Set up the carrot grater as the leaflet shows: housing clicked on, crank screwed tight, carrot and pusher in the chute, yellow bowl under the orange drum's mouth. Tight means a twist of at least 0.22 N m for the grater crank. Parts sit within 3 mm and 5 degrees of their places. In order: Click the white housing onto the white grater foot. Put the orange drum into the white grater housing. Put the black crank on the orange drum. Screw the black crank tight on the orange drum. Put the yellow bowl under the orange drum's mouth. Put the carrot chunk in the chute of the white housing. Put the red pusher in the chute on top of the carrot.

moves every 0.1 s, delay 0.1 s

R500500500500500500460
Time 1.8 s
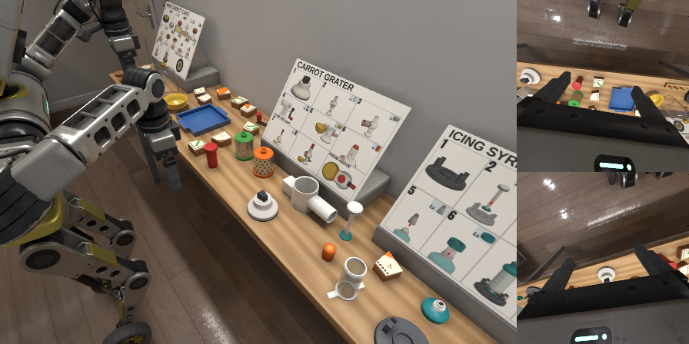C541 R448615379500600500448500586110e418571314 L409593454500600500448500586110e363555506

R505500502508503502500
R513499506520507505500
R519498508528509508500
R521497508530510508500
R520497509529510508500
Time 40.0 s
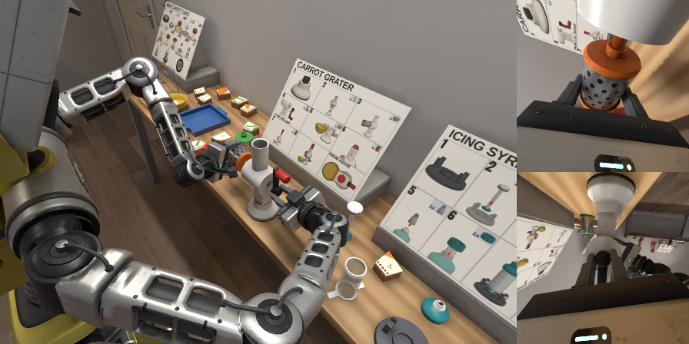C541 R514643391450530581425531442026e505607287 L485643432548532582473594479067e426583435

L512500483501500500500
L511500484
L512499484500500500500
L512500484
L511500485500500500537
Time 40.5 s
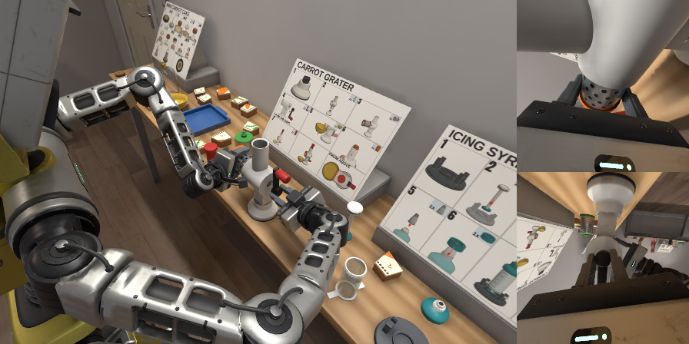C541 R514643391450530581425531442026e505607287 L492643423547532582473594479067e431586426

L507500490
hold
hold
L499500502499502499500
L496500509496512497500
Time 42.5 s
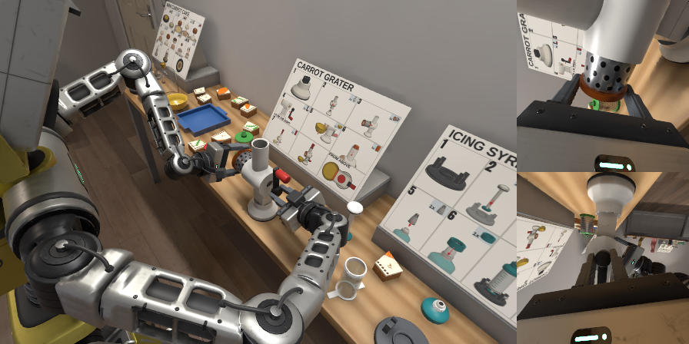C541 R514643391450530581425531442026e505607287 L491643426574534557473594479076e420579441

L511500486
L511500486
L511500487
L510500487
L506500492
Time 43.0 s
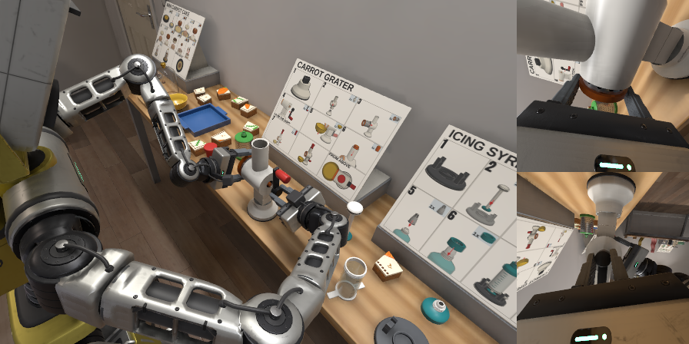C541 R514643391450530581425531442026e505607287 L497643418574534558473594479075e425581435

hold
hold
R501500500
R500500501
R499499503500500501500
R498499505
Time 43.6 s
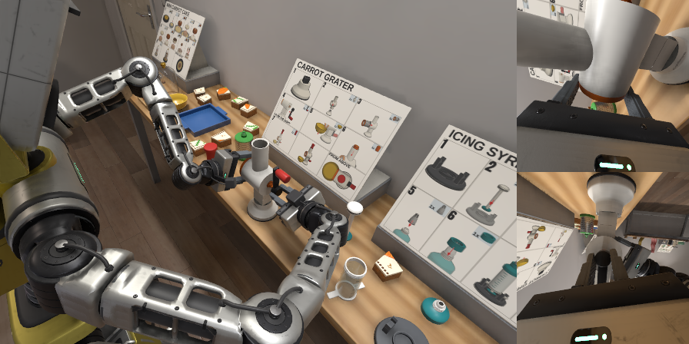C541 R514643392450529581424531442026e505607288 L497643418574534558473594479075e426581435

R497499505
R496500505
R497500505
R496500505499499502500
R497499503490499514500
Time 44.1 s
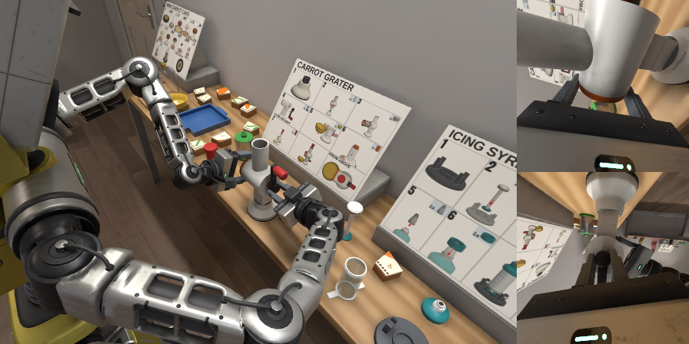C541 R513643394450530581424530442026e506607289 L497643418574534558473594479075e426581435

R497499502481500526500
R497500502477500531500
R497500502477500533500
R497500502476500533500
R497499502476500532500
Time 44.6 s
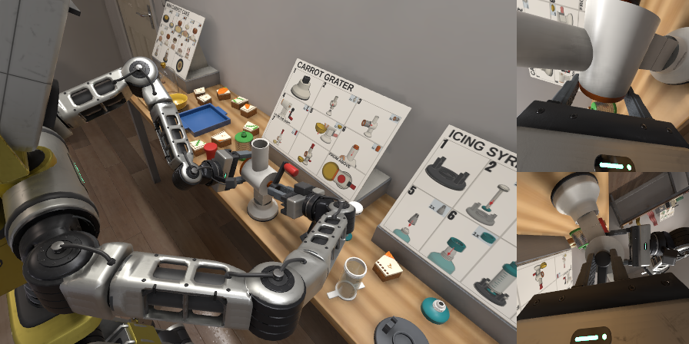C541 R512643394433528568427461444026e508605302 L497643418574534558473594479075e426582435

R497500503476500532500
R498500502478500530500
R500500500486500519500
R502500497
R503501497
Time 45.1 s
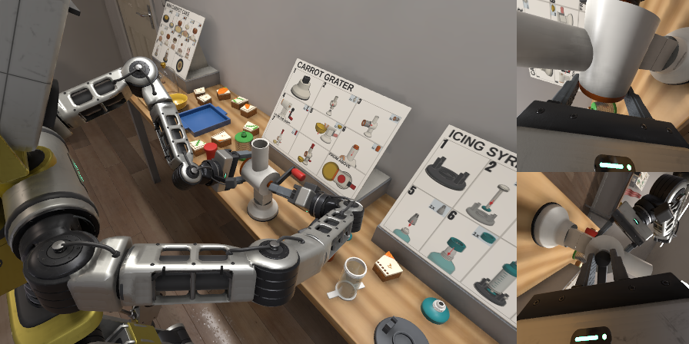C541 R512643393423519561451421463026e507608311 L497643418574534558473594479075e426581435

hold
hold
R503500497500500500515
R503500497500500500514
hold
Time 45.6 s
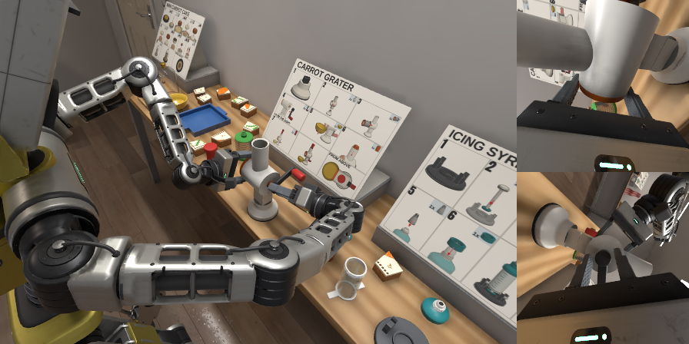C541 R513643393423519561451421463040e507608311 L497643418574534558473594479075e426581435

R500501500
R501501499501500499500
R505499494505501493500
R508497490510501487500e501490482
R508495492514502482500
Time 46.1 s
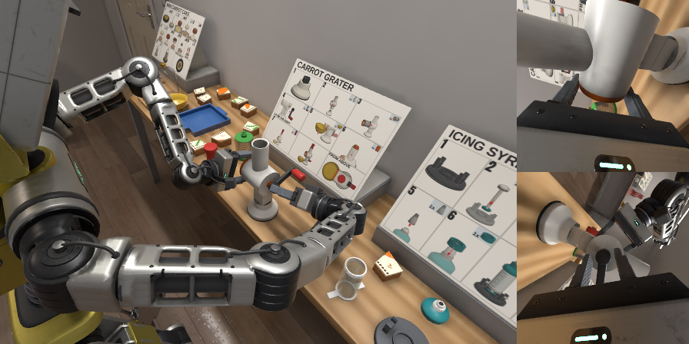C541 R515642390426522563443430457040e508606307 L497643418574534558473594479075e426581435

R505495497516502479460
R503494500517503477500
R502493502518503476500
R502493503518503476500
R502494503518503477500
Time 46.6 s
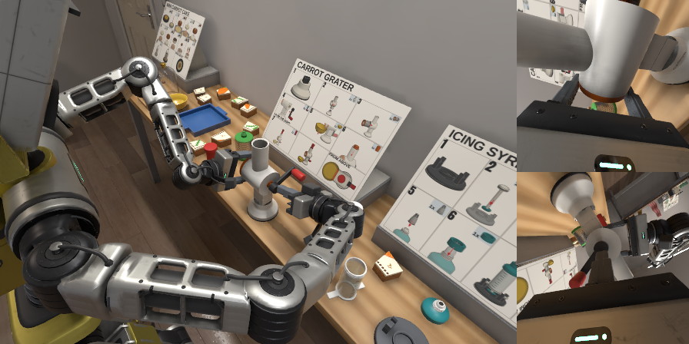C541 R516639391441528575420478445000e507603294 L497643418574534558473594479075e426581435

R502494502518503477500
R502493502518503476500
R502492502518502476500
R502492503518502477500
R501493503518503477500
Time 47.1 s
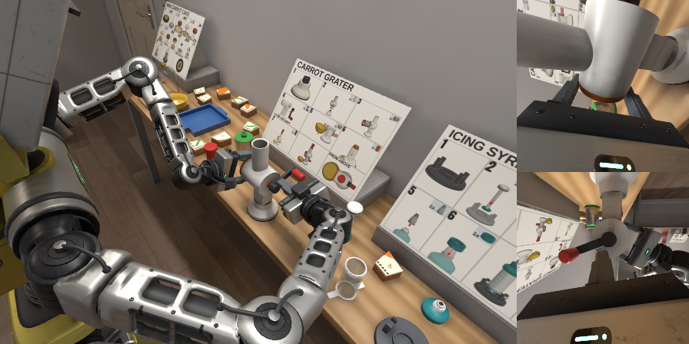C541 R517634392456523587420534451000e505606284 L497643418574534558473594479075e426581435

R501493503518503477500
R501494503518503477500e496509492
R500495503518503476500
R500497502518503476500
R501500503517503478500
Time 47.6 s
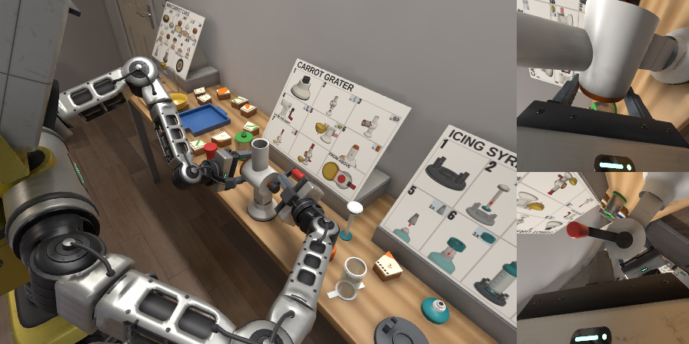C541 R517631394469507595444579475000e502613279 L497643418574534558473594479075e425581435

R499502508510503486500
R497502512502503495500
R498501509
hold
hold
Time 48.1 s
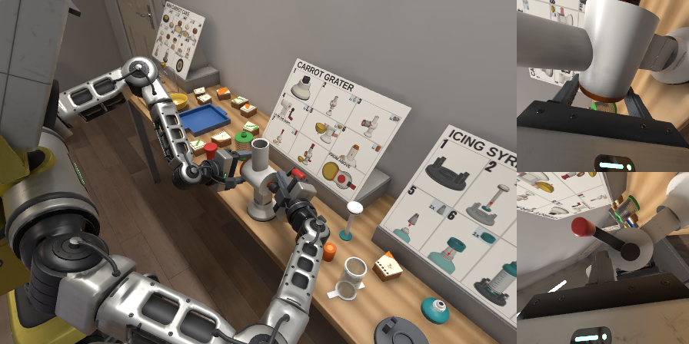C541 R516632398473503596454587484000e501616281 L497643418574534558473594479075e425581435

hold
R510514507493505498500
R518529514486508496500
R513537510483505494500
R500539500483499494500
R488534488484492496500
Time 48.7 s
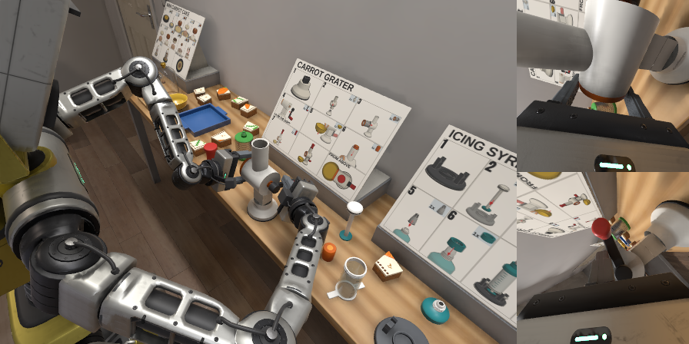C541 R521644402480524595459586470000e504612285 L497643417574534558472594479075e425581435

R478526481486487498500
R474511479491484502500
R472498480496482506500
R476485484504484509500
R480476488510487511500
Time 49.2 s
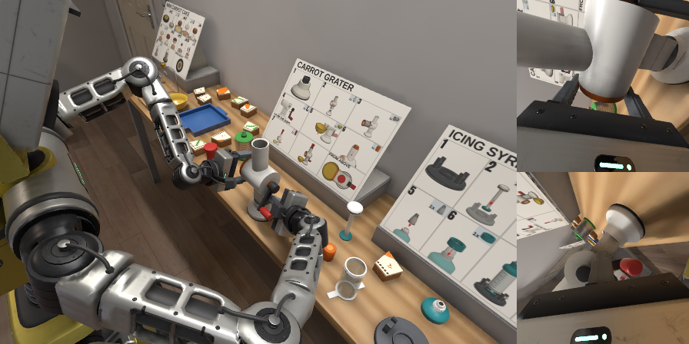C541 R508651392455538581469578446000e504609284 L497643418574534558473594479075e425581435

R489469494516494510500
R498466501519501508500e496506492
R508468508518509505500
R518471514515515503500
R527484517508519500500
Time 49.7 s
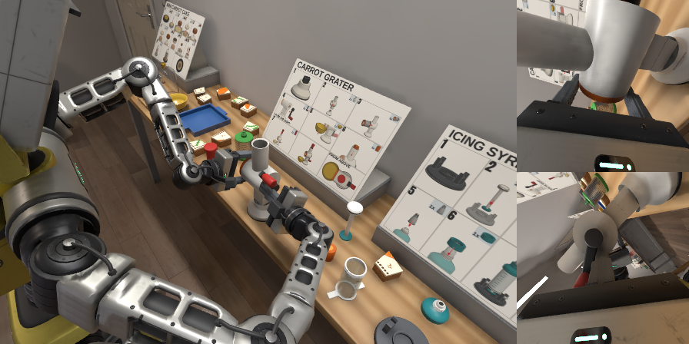C541 R507635392453506588458586472000e502613281 L497643418574535558473594479075e425581435

R531497520500520498500
R530514520492517496500
R524528517486512495500
R512538509483505495500
R499539499482498494500
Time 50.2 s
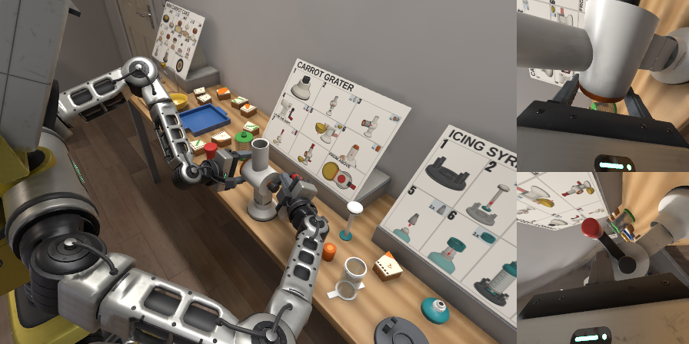C541 R521640402480517596456587475000e504612285 L497643417574534558473594479075e425581435

R487533488483492495500
R478524481486487499500
R473511479492484503500
R473498480497482506500
R475485483504484508500
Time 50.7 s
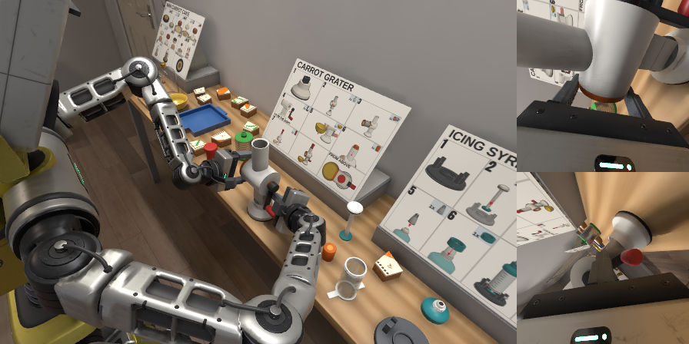C541 R511653394462539584468579448000e505606286 L497643417574534558473594479075e425581435

R480475488511488510500e498504495
R488469495516494510500e498507496
R498466502519501508500
R509468508518509505500
R519472513515515503500
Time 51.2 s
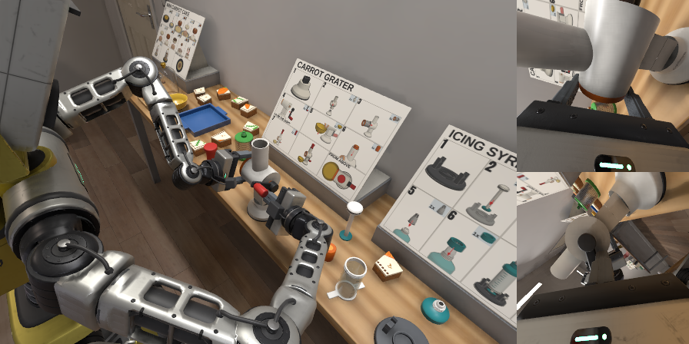C541 R504638391448511585460585465000e503610282 L497643418574535558473594479075e425581435

R527484517507519500500
R531498521499520498500
R530514520492517497500
R524529516486512495500
R512537508483505494500
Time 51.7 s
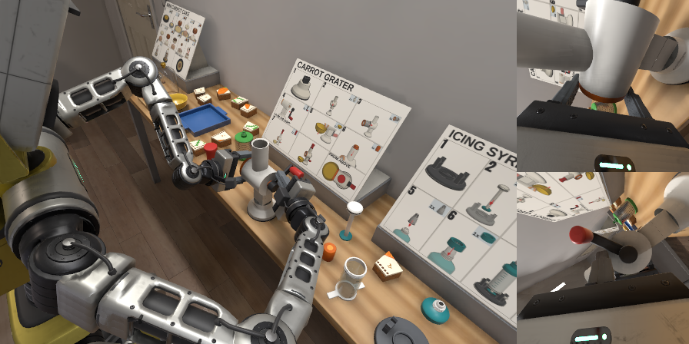C541 R519637401478511597455587480000e504611284 L497643417574534558473594479075e426581435

R498539499482498494500
R485533488484492496500
R477524481486487499500e503483503
R473510478491483502500e502486501
R473496480497482506500e500494498
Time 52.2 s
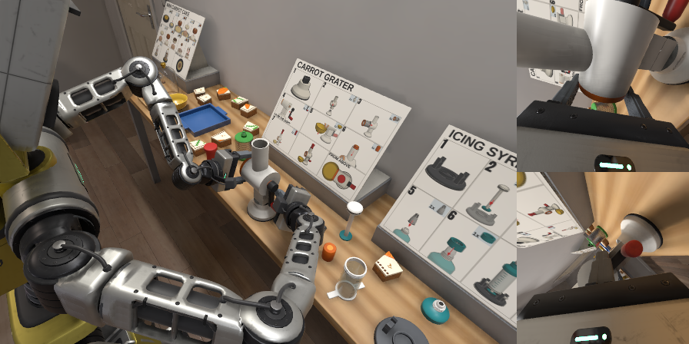C541 R513653396468540586466580451000e506603287 L497643417574534558472594479075e426581435

R476485484504484509500e499500496
R481476489511487511500
R489469496516494510500
R498467501519501508500
R505471505517506505500
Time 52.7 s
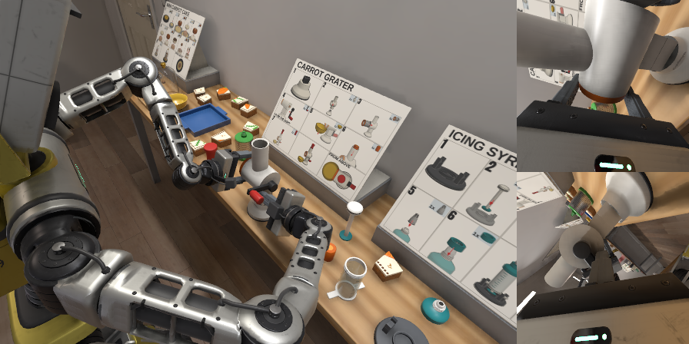C541 R504642390446518582463583457000e504607284 L497643418574535558473594479075e425582435

R510478508513509503500
R512487508507507501500
R512491507
R510494506
hold
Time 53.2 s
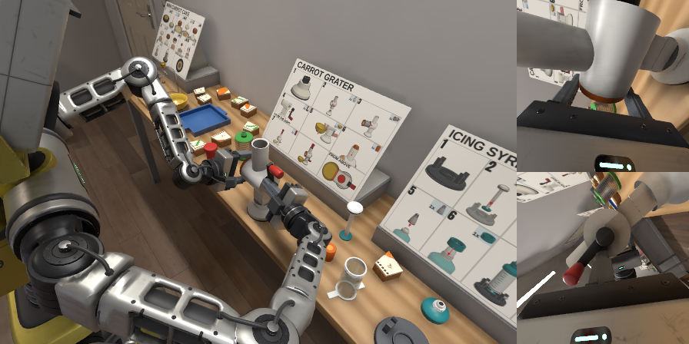C541 R507635393452504588457586473000e504609284 L497643418574535558473594478075e425582435

hold
R502496499 L501501498501501499525
R498496497
R499497497
R501500500501502500500 L501500499
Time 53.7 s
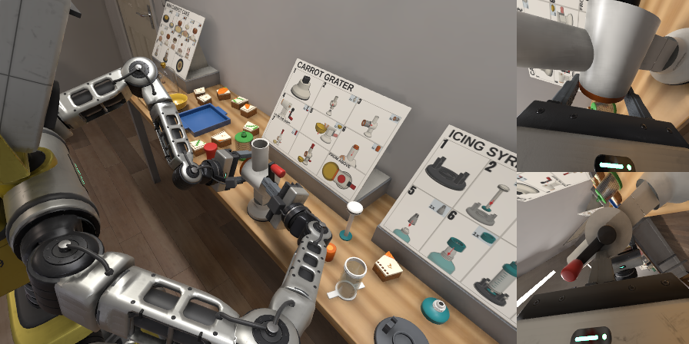C541 R506633393453503588457587474000e504609282 L497643417574535558473594479075e426582435

R510498506502507501500
R519495512502512500500 L500500500
R522496515500514499500
R521502515497513498500
R520510513493511497500
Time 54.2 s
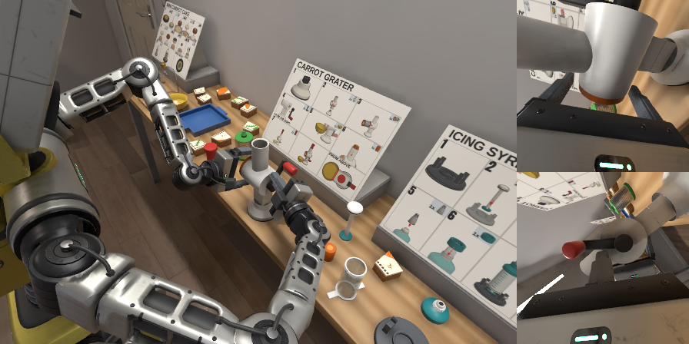C541 R514632398469502595454587483000e504610282 L498643417574534558473594479100e426582434

R518517512490510497500
R512525509489507497500
R506530504488503496500e504490510
R500529499487499496500
R495524497488496496500
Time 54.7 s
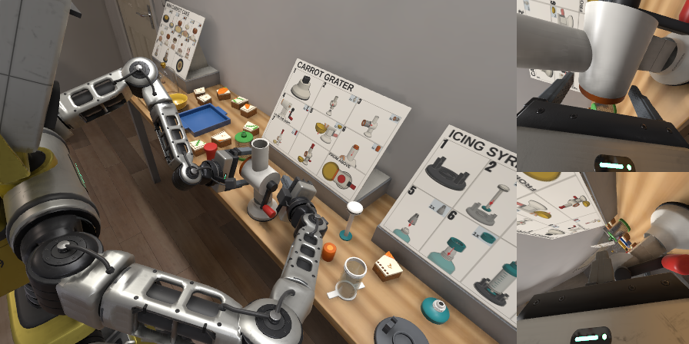C541 R521644402482523596458586472000e506606288 L498643417574534558473594479100e426582434

R493518495490495497500
R493512494493496499500
R493508494495496500500
R494505494497497499500
R496502496498498499500
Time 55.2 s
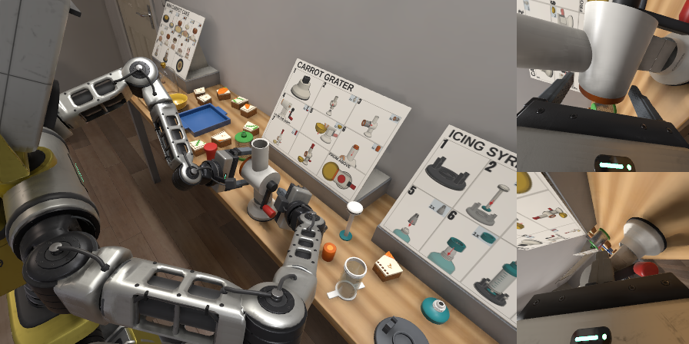C541 R517652400475537590464582456000e506602289 L498643417574534558473594479100e426582434

R497502497499498500500
hold
hold
hold
R510493484501502500500 L488497520497496497500
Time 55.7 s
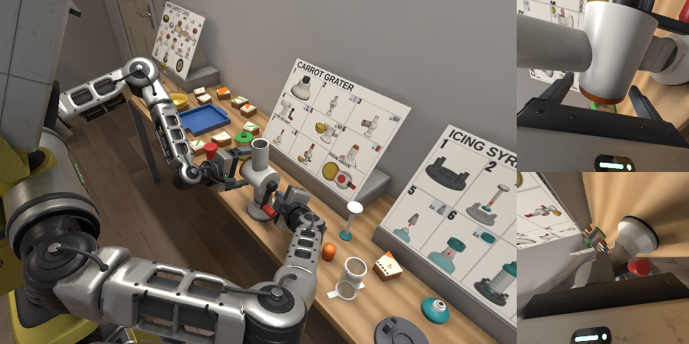C541 R516653399474538589465582455000e506602289 L498643417574534558473594479100e426582434

R520487470502503500500 L476494540493491493500
R514490478 L473491548490486489500
R504497493 L475491549488482487500
L477490550486479486500
L477489549485477485460
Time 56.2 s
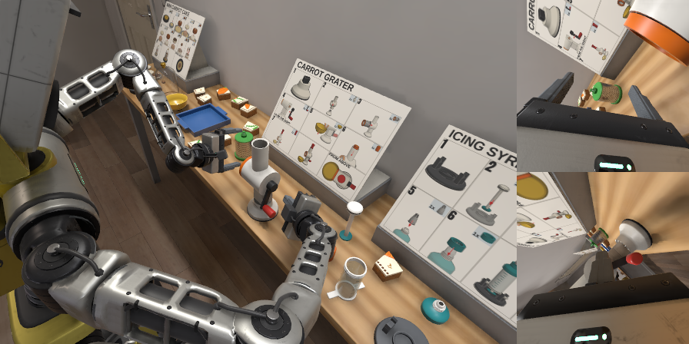C541 R522649390476536590464583457000e504600282 L484638442563532571502590457100e411582450

R500500500 L476491548485476484460
L475493548485475485460
L474494548485475486465
L472496547485476486500
L471499547485475487500
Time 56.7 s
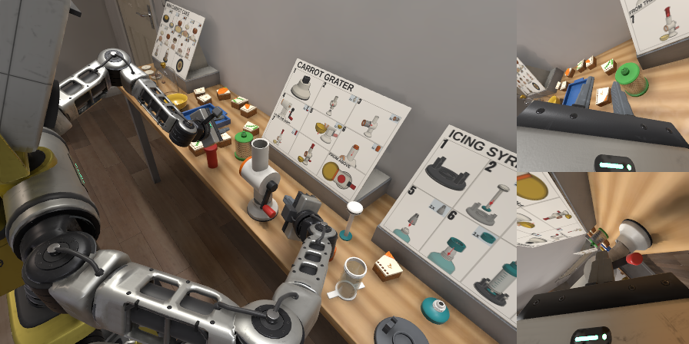C541 R522649390476536590464583457000e504600282 L470635469536541584549568445032e394585461

L470501546485475488500
L469503545485475489500
L467506544485475491500
L466509543484476492500e476504506
L466510541484476492500e476503505
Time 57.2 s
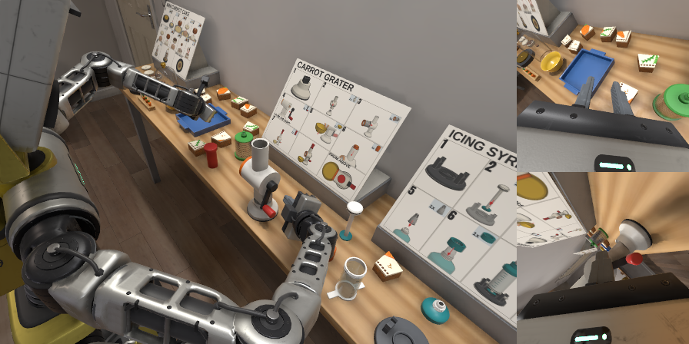C541 R522649390476536590464583457000e504600282 L452637494506562579584540462032e379589466

L466511540484477493500e479505504
L465512539485478494500e483506503
L464512538486479494500e485506502
L464512537487480494500e486504501
L465511537490480493500
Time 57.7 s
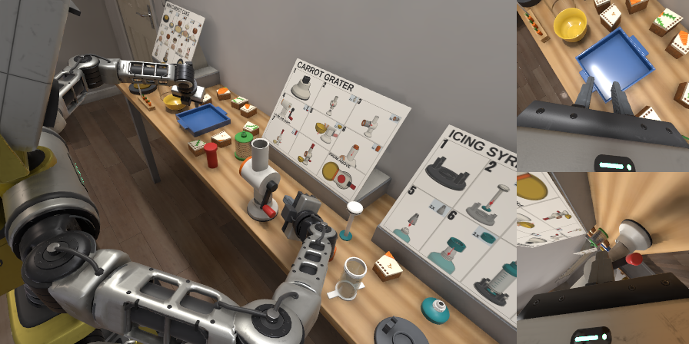C541 R522649390476536590464583457000e504600282 L432644515487582556598521493032e369592467

L465510538492480492500
L464511538494481490500
L465510538497481489500
L464510538500480488500
L465510538503480487500
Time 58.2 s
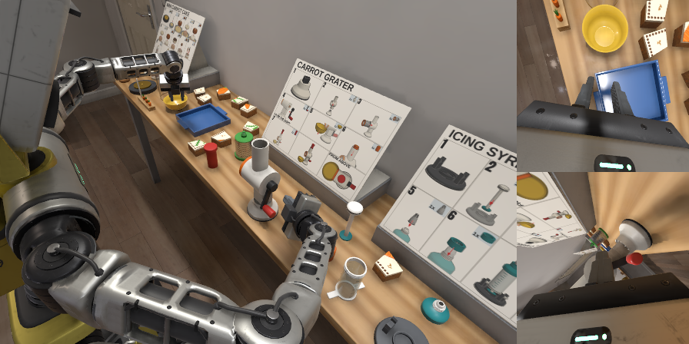C541 R522649390476536590464583457000e504600282 L412650536485590542596502530032e364596467

L465510539505480486500
L466510538506481486500
L472508532506484488500
L479505524506488490500
L489502514504493494500
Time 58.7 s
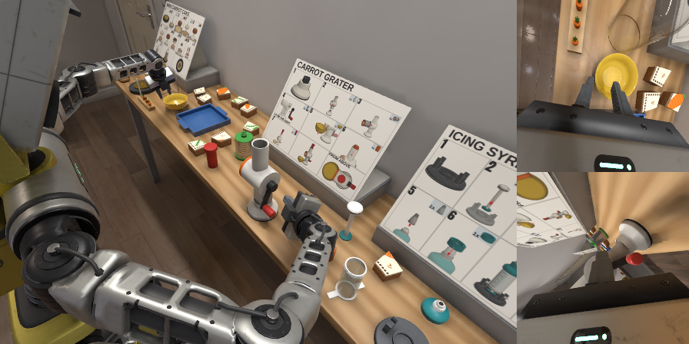C541 R522649390476536590464583457000e504600282 L395655555493588547578476557032e362600467

L496501505
L501500501
L500500500e501496501
hold
hold
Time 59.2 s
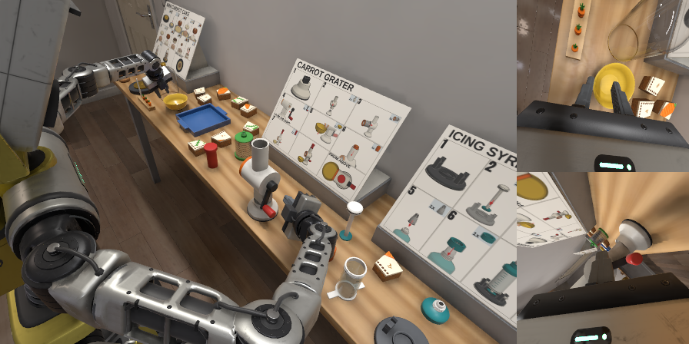C541 R522649390476536590464583457000e504600282 L394655556493588548577474559032e362600467

hold
hold
L501513500
L501525501
L501527501
L501522500
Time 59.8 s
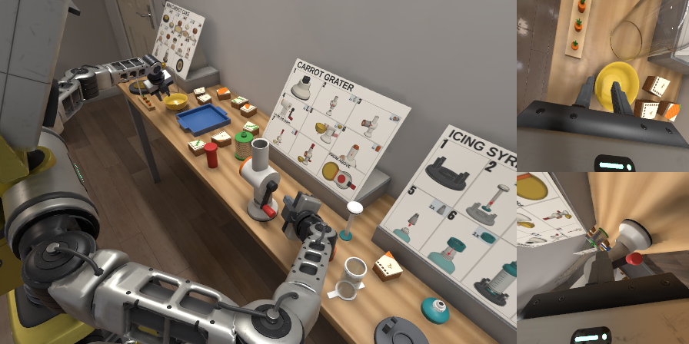C541 R522649390476536590464583457000e504600282 L394662556493588548577474559032e365603467

L500516500
L500511500
L500506500
L500502500500500500468
L500499500
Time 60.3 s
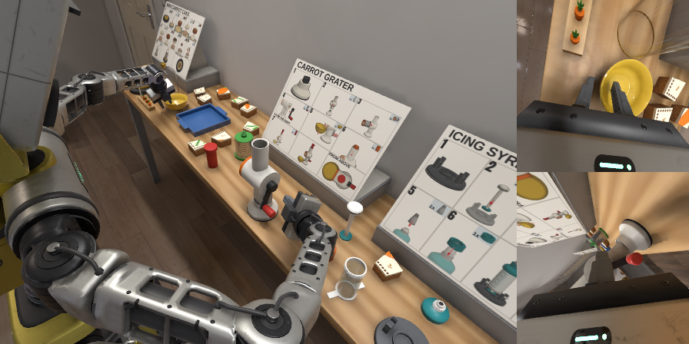C541 R522649390476536590464583457000e504600282 L394669556493588548577474559032e366606467

hold
hold
hold
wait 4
L499500499
hold
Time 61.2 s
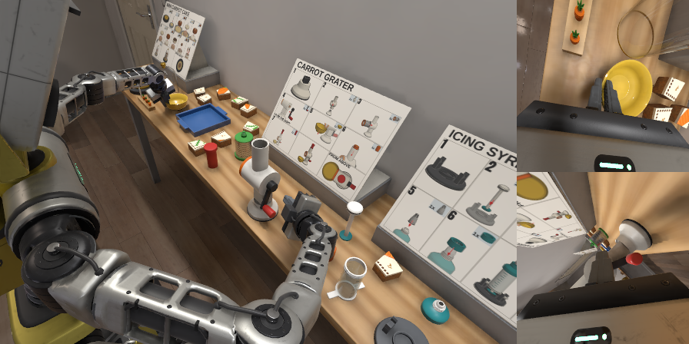C541 R522649390476536590464583457000e504600282 L394668556493588548577474559006e366606467

hold
hold
R507495496501511507540 L510482495498501497500
R514490491502523513540 L521464489496502494500
R516489486502526515540 L529458483496503491500
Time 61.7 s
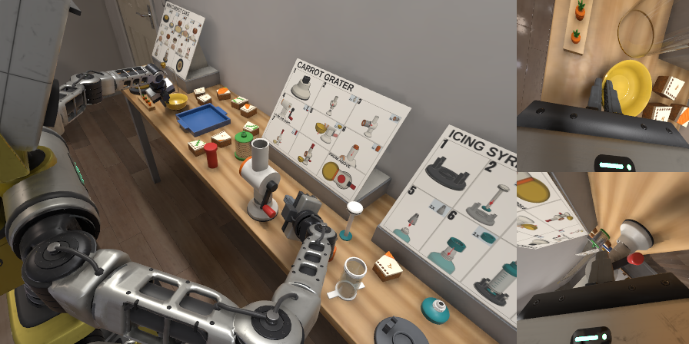C541 R524648389484534593453580462022e503600277 L397664555496589546577473558006e363602467

R517492485502525516517 L534465479495505490500
R518495485501525517500 L537471475494507489500
R518497484501525517500e495499489 L538474470495509489500e489489499
R517497483501525517500 L538478466495511490500
R517499483501524517500 L538481463495513490500
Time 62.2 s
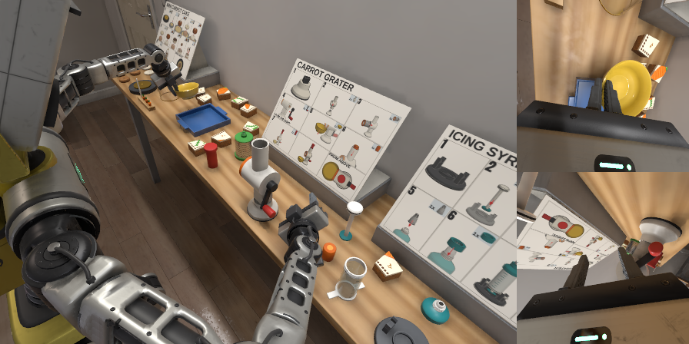C541 R533644381520533592420560496054e497600267 L416646541518591536578464551006e358597467

R517501483501524517500e494504491 L537483461496515490500
R517503482500524518500 L535485459497516490500
R517503482500524518500 L535487458498517491500
R516506482500524518500 L534489457498518491500
R514509483499524518500 L533491455499519491500e495501500
